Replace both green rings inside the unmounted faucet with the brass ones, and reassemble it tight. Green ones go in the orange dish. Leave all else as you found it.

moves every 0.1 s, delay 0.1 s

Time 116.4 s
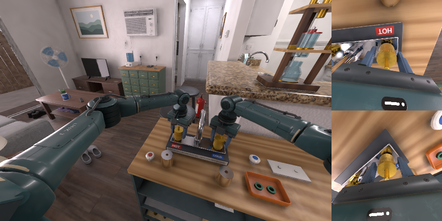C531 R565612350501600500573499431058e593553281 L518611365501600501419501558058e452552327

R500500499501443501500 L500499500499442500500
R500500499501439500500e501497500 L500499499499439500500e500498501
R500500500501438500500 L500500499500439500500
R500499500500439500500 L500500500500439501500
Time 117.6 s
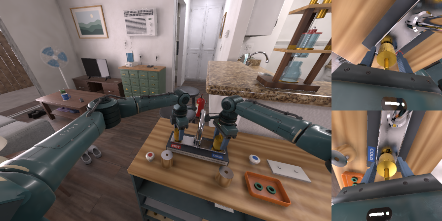C531 R565612349499600500478500597058e594553280 L518611365501600501536500407058e452552327

R500500500500439499500e499498500 L500500500500439500500
R500499500501438499500 L500500500500438500500
R499499501501439500500 L500500500500439500500
R500501500500440500460e499499501 L500501500500440500460
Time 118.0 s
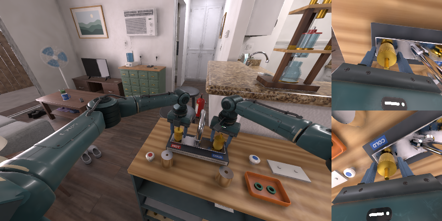C531 R565612350500600500411500545058e594553280 L518611365501600501595499468058e452552327

R500501500500458500460 L500500500500458500460
R500500500500482500460 L499500500500482500460
R500501500500496500460 L500500500500496500460
R501500500500500500490 L500500500500500500490
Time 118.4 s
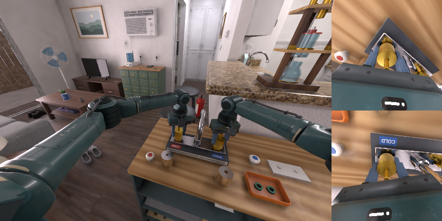C531 R565613350500600499400500498043e594552281 L518611365501600501599499515044e452553327

R501500500500500500490 L500500500500500500490
R501500500500502500490 L500500500500502500490
R501500500500520501500 L500500500500520500500
R501500500500543500500 L500500500500543500500e500499500
